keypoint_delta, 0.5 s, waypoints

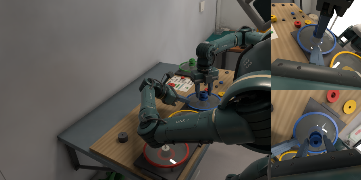R 253 537 877, 0 100 1, 99 0 17, 46. L 175 558 866, 84 52 14, 16 1 -99, 0. Base. Camera 1478, -6 48 88, 99 12 0

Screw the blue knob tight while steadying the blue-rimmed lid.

R499500501547500448453499553 L501509500497505497497506497 B500500500
